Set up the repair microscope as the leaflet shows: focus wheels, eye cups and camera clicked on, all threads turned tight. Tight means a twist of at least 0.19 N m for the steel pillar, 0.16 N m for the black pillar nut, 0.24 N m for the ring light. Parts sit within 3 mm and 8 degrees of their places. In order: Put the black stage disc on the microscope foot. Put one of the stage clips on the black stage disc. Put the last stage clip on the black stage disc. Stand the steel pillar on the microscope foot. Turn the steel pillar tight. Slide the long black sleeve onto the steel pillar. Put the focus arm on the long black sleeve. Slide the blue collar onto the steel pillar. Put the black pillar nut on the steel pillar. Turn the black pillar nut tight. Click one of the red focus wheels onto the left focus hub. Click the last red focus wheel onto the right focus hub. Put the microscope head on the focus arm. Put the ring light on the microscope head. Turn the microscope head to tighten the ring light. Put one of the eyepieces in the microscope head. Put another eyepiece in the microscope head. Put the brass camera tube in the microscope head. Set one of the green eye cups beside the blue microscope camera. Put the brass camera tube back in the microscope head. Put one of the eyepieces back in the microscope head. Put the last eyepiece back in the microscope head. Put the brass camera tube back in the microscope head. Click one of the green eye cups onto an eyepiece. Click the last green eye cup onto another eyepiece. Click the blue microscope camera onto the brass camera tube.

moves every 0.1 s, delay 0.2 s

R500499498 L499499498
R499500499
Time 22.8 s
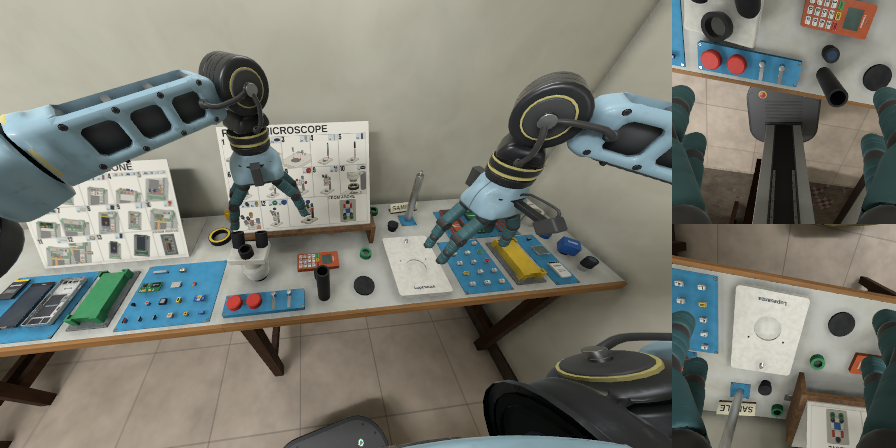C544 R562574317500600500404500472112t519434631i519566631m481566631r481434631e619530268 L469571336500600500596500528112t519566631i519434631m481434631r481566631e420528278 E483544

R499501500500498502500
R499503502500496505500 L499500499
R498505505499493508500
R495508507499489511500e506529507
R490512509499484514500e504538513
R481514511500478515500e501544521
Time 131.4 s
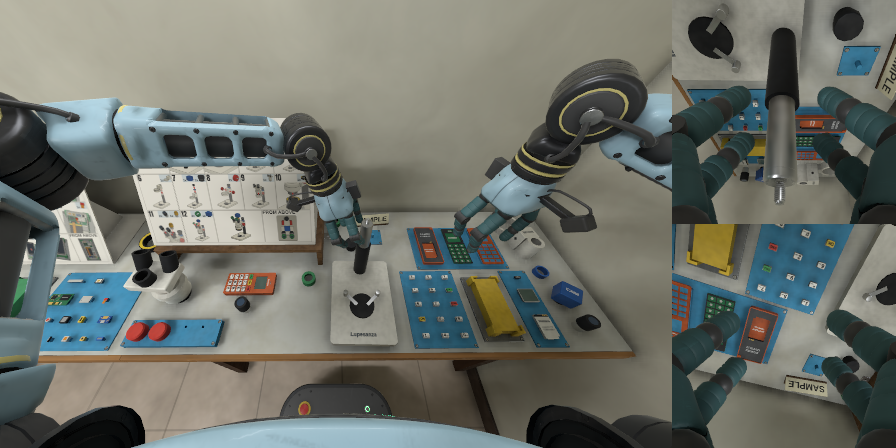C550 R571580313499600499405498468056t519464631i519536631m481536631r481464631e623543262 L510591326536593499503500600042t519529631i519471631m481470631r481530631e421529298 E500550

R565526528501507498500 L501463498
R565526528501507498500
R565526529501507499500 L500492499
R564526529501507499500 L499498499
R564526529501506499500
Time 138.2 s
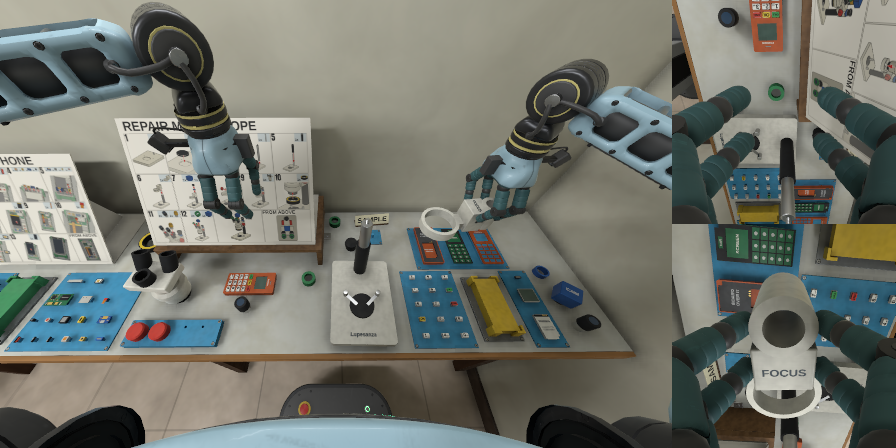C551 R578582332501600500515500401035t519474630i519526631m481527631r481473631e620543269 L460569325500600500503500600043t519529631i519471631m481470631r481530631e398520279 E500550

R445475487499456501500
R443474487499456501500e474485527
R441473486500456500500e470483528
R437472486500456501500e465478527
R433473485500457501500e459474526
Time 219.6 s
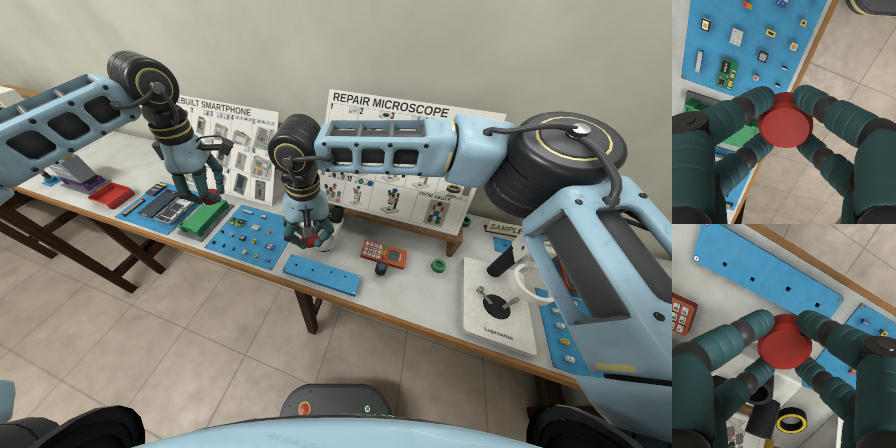C551 R489598325500600500401500484014t519486630i519516630m481516631r481485630e562537303 L433584345501600500503500400011t520513630i519486631m481485630r481517631e392541280 E500550

B488451437
B487448434
B488451437
B489457445
B492467456
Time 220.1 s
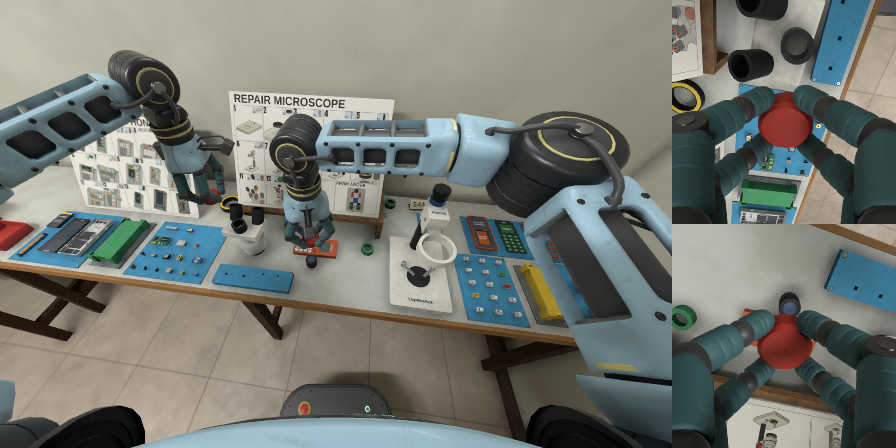C551 R488598325499600500401499484014t519486630i519516630m481516631r481485630e556537304 L433583344500600500502500400011t520513630i519486631m481485630r481517631e386540278 E500550

B495479472
hold
hold
hold
R499499499
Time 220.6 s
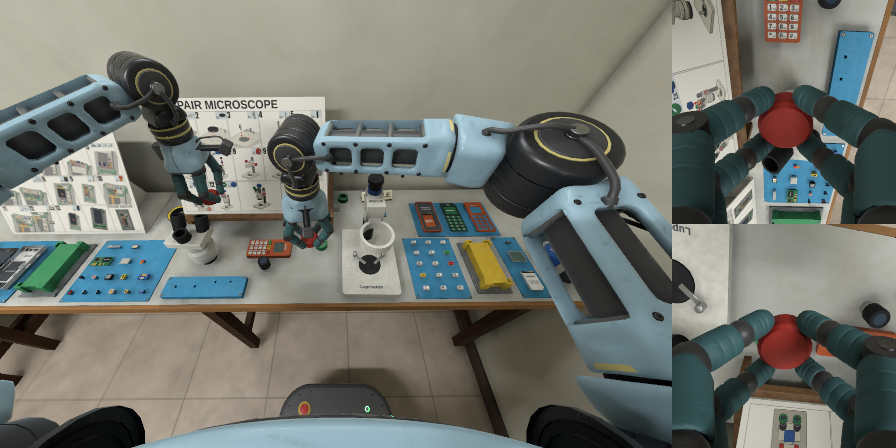C550 R487598325499600500401499484014t519486630i519516630m481516631r481485630e560537303 L432583345499600500503500400011t520513630i519486631m481485630r481517631e390541281 E500550

hold
hold
hold
hold
R501499498 L501500499500499500500
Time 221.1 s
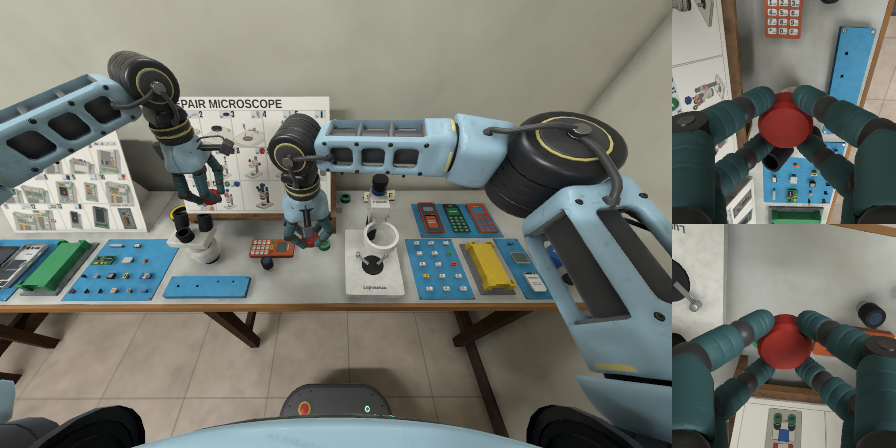C551 R488598325500600500401500484014t519486630i519516630m481516631r481485630e561537303 L433583344500600500502500400011t520513630i519486631m481485630r481517631e391541281 E500550

R509497492500502503500 L507500499500494498500
R519493485500505506500 L515501499500488495500
R534488476499509512500i501477489m501476489r501521491 L523503499499479492500
R547483470498514518500 L529504499497470488500
R560480471496518524500 L530505499495464486500t498491496i500518492m500518492r500481492
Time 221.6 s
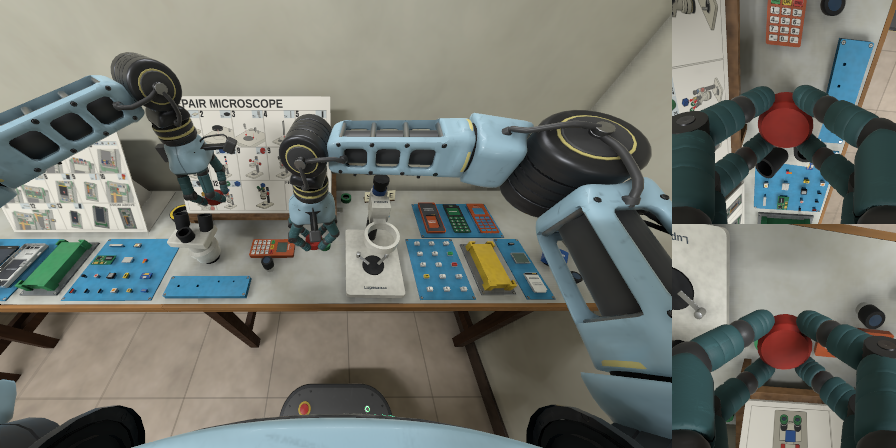C551 R492597322495600500401495487014t519486630i519516630m481516631r481485630e567537302 L436584344504600500512499401011t520513630i519486631m481485630r481517631e392541281 E500550

R567479477494521529500e607513446 L530505500493462485500t498489495i500520490m500520491r500479490
R568480490491523531500t499514494i501477488m501477488r501521490 L528505500491461485500t499488495i500522489m500522490r500476489
R566481504488523532500i501477488m501477488r501521490 L526505499490461485500
R562484517486522533500i501477489m501477489r501521490 L523505499488462485500r500477489
R558486527484521533500 L522505500486462485500
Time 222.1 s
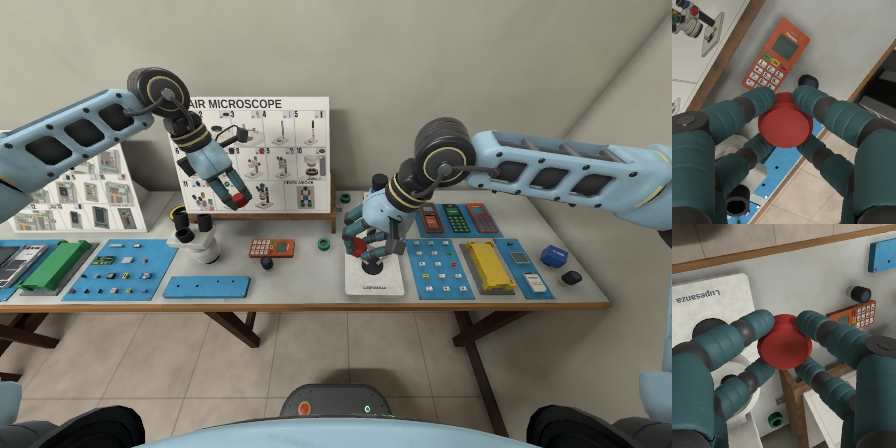C550 R516588313456590501411457517013t519486630i519516630m481515630r481485630e606540285 L448586345525597498560483422010t520513629i519487630m481485630r481517631e392544283 E500550

R554488534482519533500 L521505500484463485500e498505498
R551489540481518533500 L520505500482464485500
R549491544479516533500i501477489m501477489r501521490 L520505500481465485500
R547496547478514533500i501477489m501477489r501521490 L519505500479466485500
R543510547478511533500i501477489m501477489r501521490 L519505499477467485500
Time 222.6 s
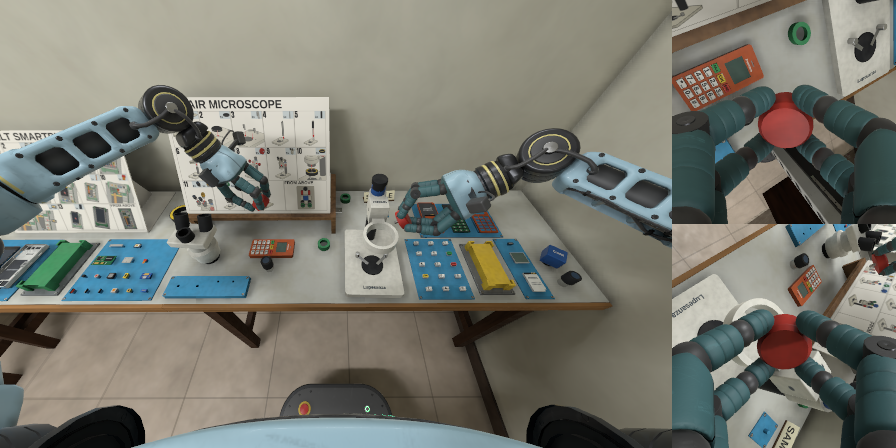C550 R540582327418557500452431554013t519486630i519516630m481515630r481485630e624551261 L459589345548588497584453474010t520513629i519487630m481485630r481517631e391547282 E500550

R535526542478508532500i501477489m501477489r501521490 L519504499475468485500
R515543528479506528500i501477489m501477489r501521490 L519504499474469485500
R493550513482504524500i501477489m501477489r501521490 L519505499473470486500
R477539503487502517500i501477489m501477489r501521490 L518505499471472486500
R472522499492501511500i501477489m501477489r501521490 L518504499470473485500
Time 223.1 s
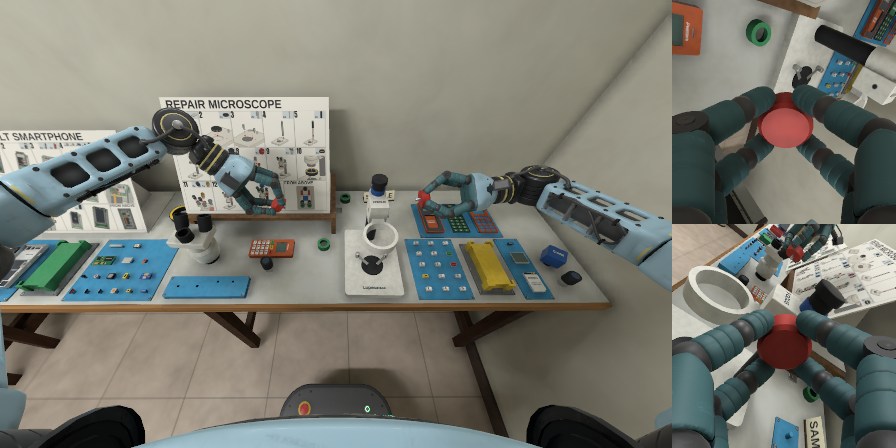C551 R555590344401513501493441581013t519486630i519515630m481515630r481485630e619561268 L468591345568573496570438535010t520513629i519487630m481485630r481517631e390551281 E500550

R479508498i501477489m502477489r502521490 L519504499469475485500e503508503
Ri502477489m502477489r502521490 L519504499468476486500
Ri502477489m502477489r502521490 L520505499466478486500
R499500499i502477489m502477489r502521490 L520505500465480486500
Ri502477489m502477489r502521490 L521505500464481486500
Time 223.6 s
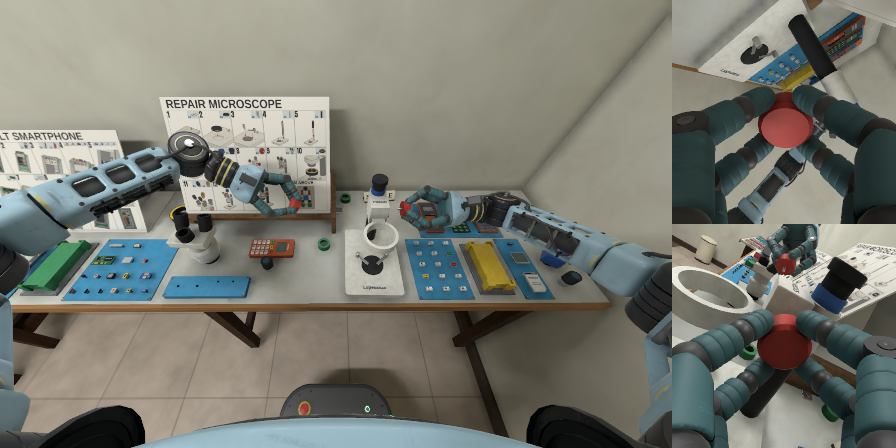C551 R547597345400500502502449586013t519486630i519515630m481515630r481485630e615569273 L477592345583555495533456583010t520513629i519487630m481485630r481517631e391554282 E500550

Rt498514495i502477489m502477489r502521490 L521505499464483486500
Ri502477489m502477489r502521490 L522505499463485486500
Ri502477489m502477489r502521490 L522505499462487486500
Ri502478489m502477489r502521490 L523505499462488486500
Rt499515494i502478490m502477489r502521490 L524505499461490486500
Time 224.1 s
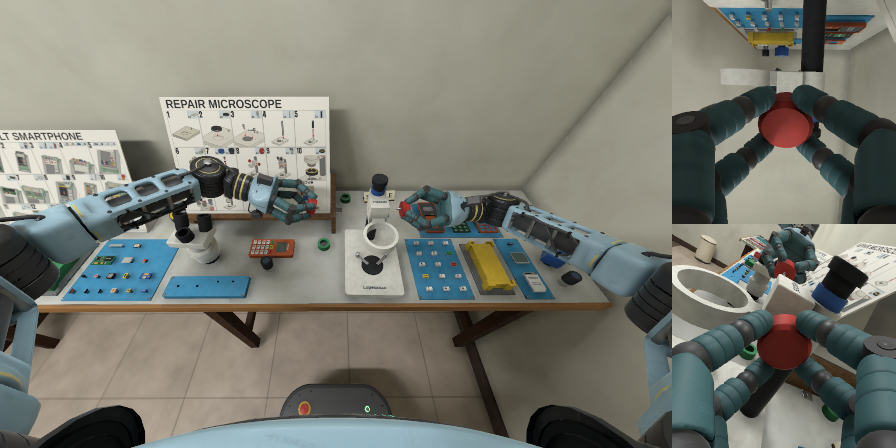C551 R547597345400500502502449586014t519486631i519515630m481515630r481485630e614569273 L487594345594533494504507600010t520513629i519487630m481485630r481517631e394560284 E500550

Ri502478490m502477489r502521490 L526505499461492486500e517516511
Ri502478490m502477489r502521490 L528505499460494486500
Ri502478489m502477489r502521490 L530505499461496486500
Ri502478489m502477489r502521490 L532504499463498487500
Ri502478489m502477489r502521490 L529503499471499490500
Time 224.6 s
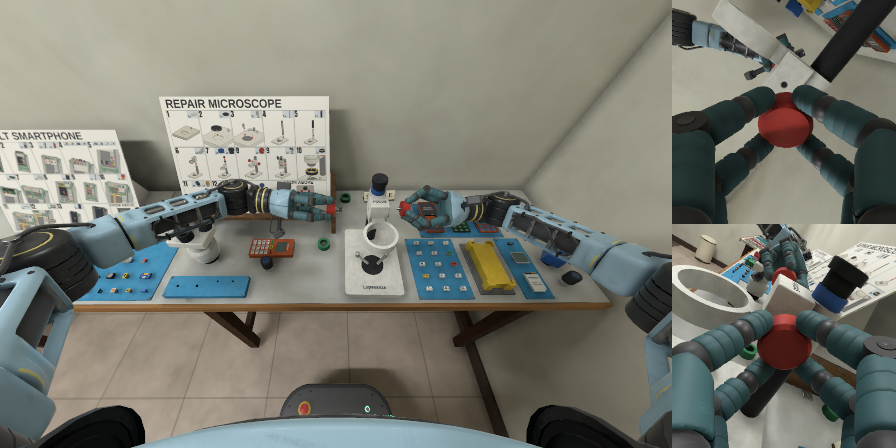C551 R547597345400500502502449586014t519486631i519515630m481515630r481485630e614569273 L499596345599509494499563577010t520513629i519487630m481485630r481517631e400567288 E500550

Ri502478490m502477489r502521490 L524501499480499493500
Ri502478490m502477489r502521490 L515500499t498490496i500519491m500518492r500480491
Ri502478490m502477489r502521490 L506500499496500498500t498493497i500515493m500515493r500484493
Ri502478489m502477489r502521490
Ri502478489m502477489r502521490 L499499499500500500500
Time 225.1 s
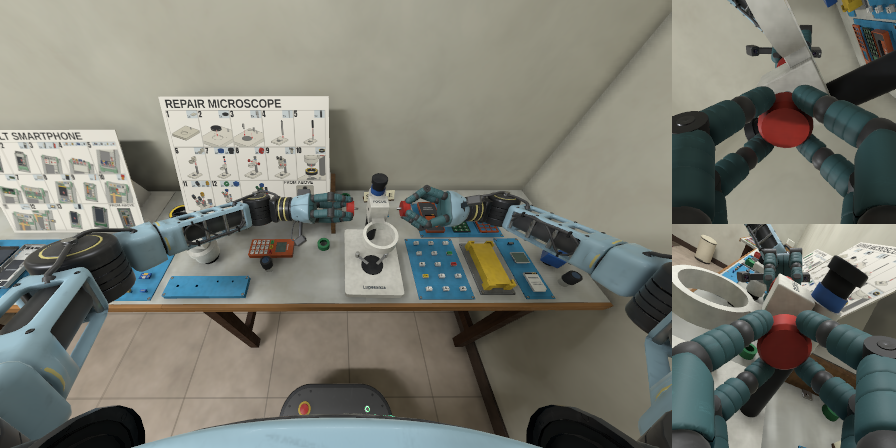C551 R547597345400500502502449586014t519486631i519515630m481515630r481485630e614569273 L510597345600495495507586551010t520513629i519487630m481485630r481517631e409574291 E500550

Ri502478490m502477489r502521490 Lm500515494
Ri502478490m502477489r502521490
Ri502478490m502477489r502521490
Ri502478490m502477489r502521490
Ri502478490m502477489r502521490 L498500499
R497499498i502478490m502477489r502521490e499497502 L497500498
Ri502478490m502477489r502521490
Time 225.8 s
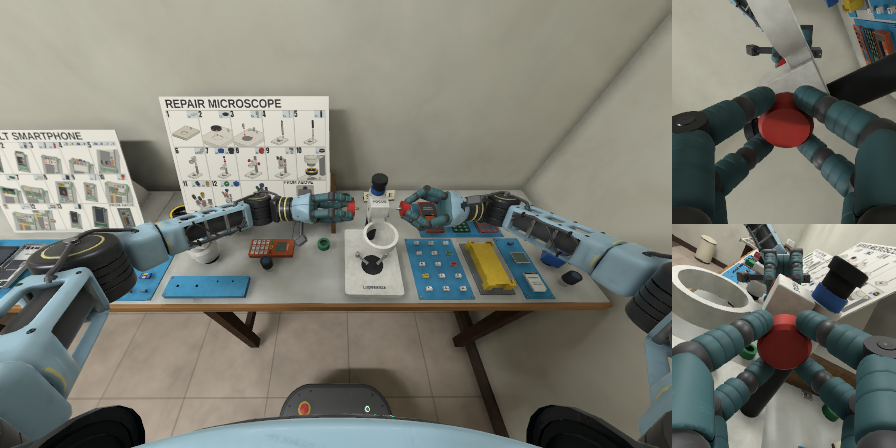C551 R547597345400500502502449586014t519486631i519516630m481515630r481485630e614569273 L510597345600495495507586550011t520514630i519487630m481485630r481517631e409574292 E500550

Ri502478490m502477489r502521490 L498499498
R499499499i502478490m502477489r502521490
Ri502478490m502477489r502521490
Ri502478490m502477489r502521490
Ri502478490m502477489r502521490
R497499499i502478490m502477489r502521490 L500499499500499501500
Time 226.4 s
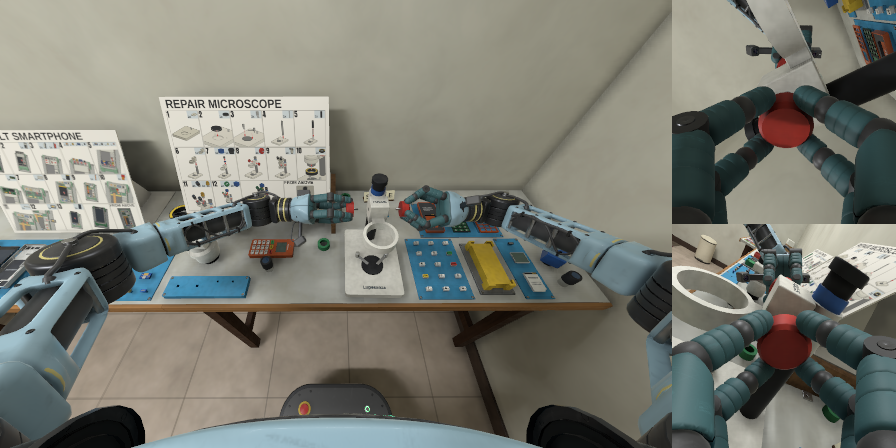C551 R546597345400500502502449586014t519486631i519516630m481515630r481485630e614568273 L509597345600495495507586550011t520514630i519487630m481485630r481517631e409574291 E500550

R495500499500499500500i502478490m502477489r502521490 L502499499
R493500499i502478490m502477489r502521490 L506498498500499502500
R491500499i502478490m502477489r502521490 L509498498
R489499499i502478490m502477489r502521490 L512498498500499501500
R489499499i502478490m502477489r502521490 L514499498
R489499499i502478490m502477489r502521490 L513499498
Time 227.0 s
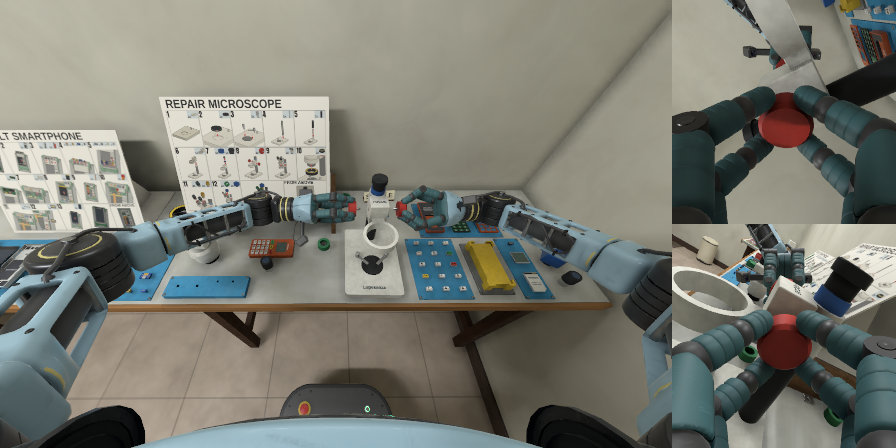C551 R544597345400500501501449586014t519486631i519516630m481515630r481485630e614569274 L511597345600497496505586550011t520514630i519487630m481485630r481517631e409574292 E500550

R491499499i502478490m502477489r502521490 L511500499
R493499499i502478490m502477489r502521490 L507500499
R495499499i502478490m502477489r502521490 L504499499
Ri502478490m502477489r502521490
Ri502478489m502477489r502522489 L500499499
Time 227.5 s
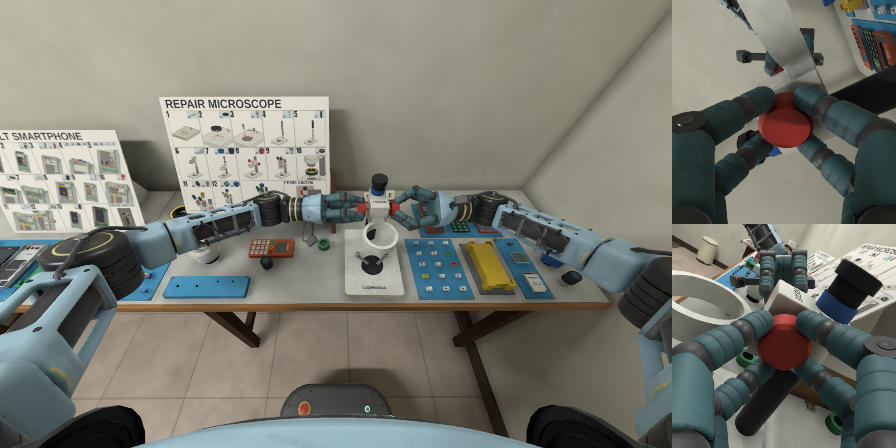C551 R540597345400500501501449586014t519486631i519516630m481515630r481485630e613569275 L516597345600497496504586550011t520514630i519487630m481485630r481517631e412574293 E500550

Ri502478489m502477489r502522489
Ri502478490m502477489r502521490
Ri502478490m502477489r502521490
Ri502478490m502477489r502522490 L500499499
R498499499i502478489m502477489r502522489 L501499499
R496499499i502478489m502477489r502522489 L503499499
R494499499i502478489m502477489r502522489 L504499499
R492499499i502478489m502477489r502522489 L506499499
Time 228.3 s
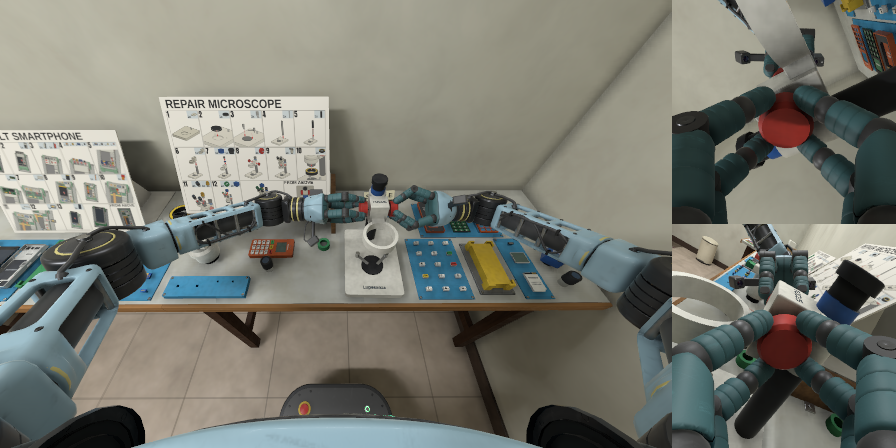C551 R539597345400500501501449586014t519486631i519515630m481515630r481485630e613569275 L517597345600497496504586550011t520514630i519487630m481485630r481517631e412574293 E500550

R492499499i502478489m502477489r502522489 L506499499
R490499499i502478490m502477489r502522489 L508499498t499491497i500517493m500517493r500481493
R488499499i502478490m502477489r502522489 L510499498t499489496i500519491m500519491r500479491
R487499498t499516493r500521490 L512499498t499488495i500522490m500521490r500477490
R487499498 L513499498i500522489m500521490
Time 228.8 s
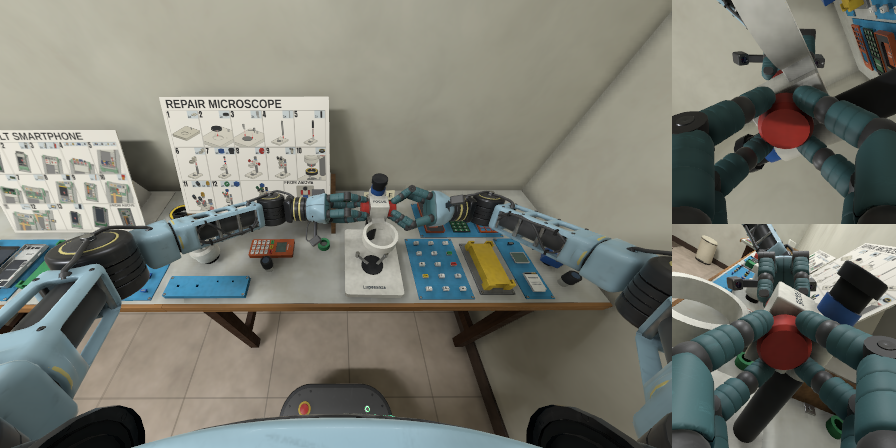C550 R538597345400500501501449586013t519486631i519515630m481515630r481485630e613569276 L518597345600497497504586550011t520513629i519487630m481485630r481517630e413575294 E500550

R486499499
L512499498
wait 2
R488500498 L511499498
R490500498 L509499498
R492500498 L507499498
R495499498 L504499498
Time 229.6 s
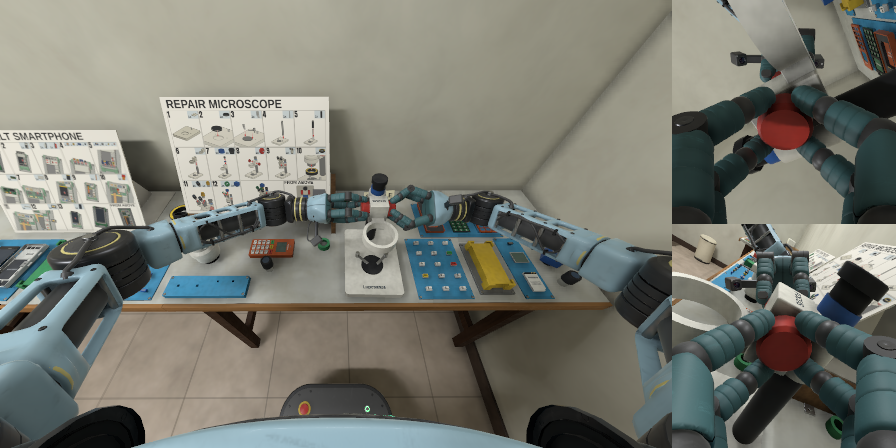C550 R538597345400500502501449586012t520487630i519515630m481515630r481485630e613569276 L519597345600497497504586550009t520512629i519487630m481485630r481516630e414575294 E500550

R498499499 L501499498
R500499499 L498499498
R502499499 L497499498
L497499498
R502499499 L496499499t498493498i500515494m500515494r500484494
Lt498491497i500517493m500517493r500481493
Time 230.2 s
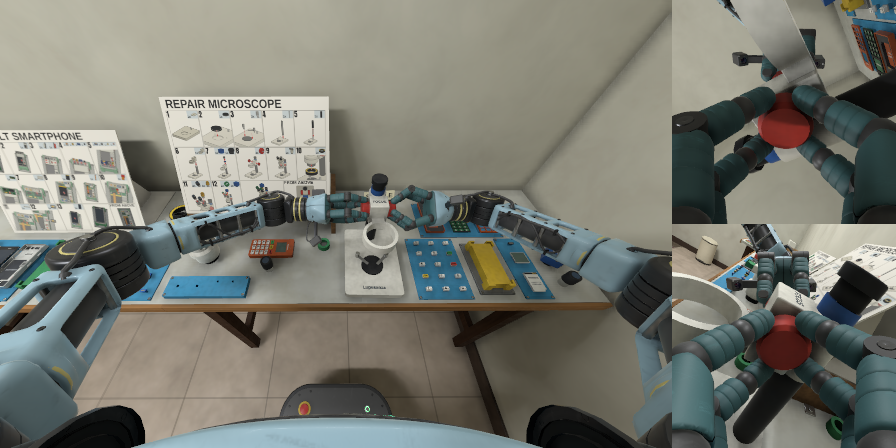C551 R538597345400500501501449586013t520486630i519515630m481515630r481485630e613569275 L519597345600497497504586550010t520513629i519487630m481485630r481517630e413575293 E500550

L497499499t498489496i500520491m500519492r500479491
Lt499487495i500522489m500522490r500476490
hold
Rt499515493i500479490m500478490 Lt499489495i500521489m500521490r500477490
R501500499t499509496i500486494m500485494r500515494 L498499499t499502501i500506498m500506498r500492498
Rt499497499i500499499m500499499r500501499 Lt499529505i500475505m500476505r500522504
R508500498t499490501i500509501m500509501r500491501 L489500499t499543502i500453501m500454501r500543501
R516500498t499489501i500510501m500510501r500490501 L478499499500500501500t499544498i500451498m500453499r500547498
R524499499t499490501i500510501m500510501r500490501 L464490499499500506500t499525496i500469496m500470496r500530496
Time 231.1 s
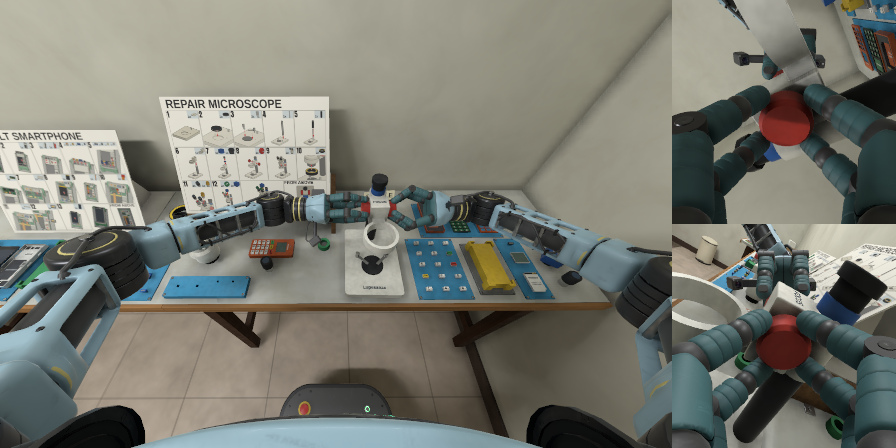C551 R538597345400500501501449586017t519484630i519516630m481516630r481484630e613569275 L518597345600497497504586550037t520529634i519476634m481476634r481526633e413575293 E500550

R524499499t500496500i500505500m500505500r500495500 L453479499497500513500t499510498i500487497r500513497
R516499499t500499500i500501500m500501500r500499500 L442474498495500520500r500503499e461446487
Rt500501500 L434475495493499526500
L428482493491498530500
Rt500501500 L426488492491497534500
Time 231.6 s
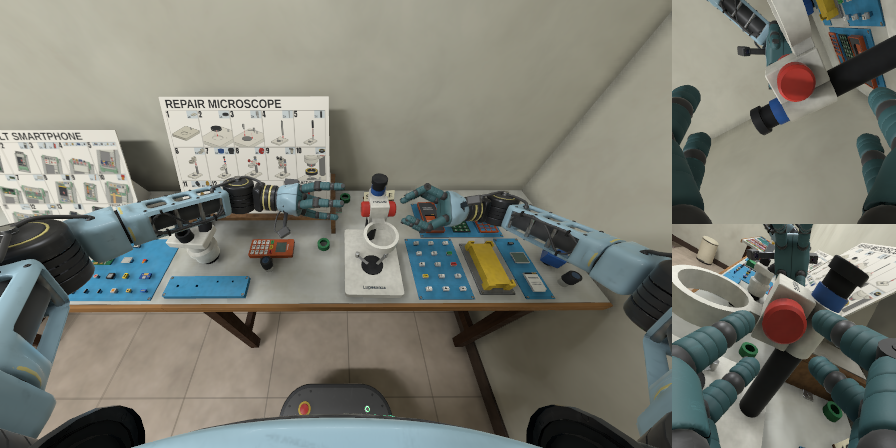C551 R547597345400500501501449586036t519474631i519526631m481526631r481474631e614569274 L500591345599514497489588547109t518563631i519437631m481437631r481563631e401564289 E500550

L425493493490496537500
R500499499 L425495493491495539500
L425496493491493540500
L425496493492492541500
L426496493493491541500
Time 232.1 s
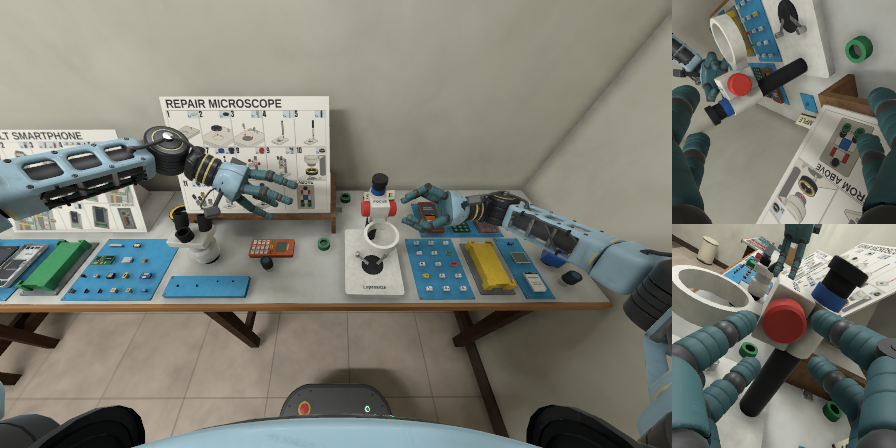C551 R547597345400500501501449586035t519475631i519525631m481525631r481475631e614569274 L467588342579562498443575534110t518563631i519437631m481437631r481563631e388541278 E500550

L426497492494491540500e497486489
L426498492496490538500e496493490
L426501493497490535500e494501491
L429508493498491531500
L435515493499492527500
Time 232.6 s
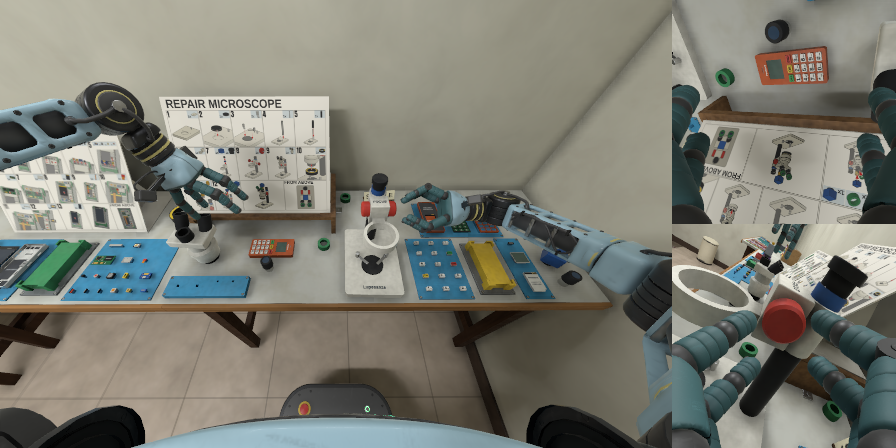C550 R547597345400500501501449586035t519475631i519525631m481525631r481475631e614569274 L433588340532595499407532518110t518563631i519437631m481437631r481563631e385533270 E500550

L452521494499495520500e495511495
L472523496500497513500
L488517498500498507500
L496508499
hold
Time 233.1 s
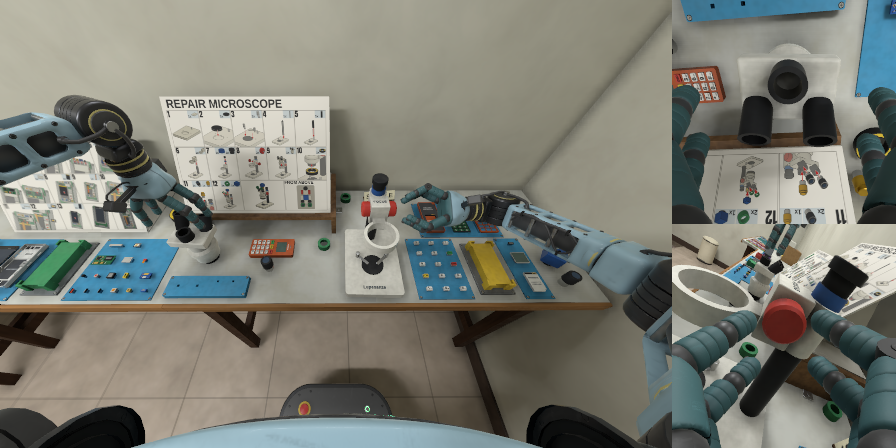C550 R547597345400500501501449586035t519475631i519525631m481525631r481475631e614569274 L411595338502600500400502509110t518563631i519437631m481437631r481563631e382536266 E500550

hold
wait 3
L501500500
hold
hold
hold
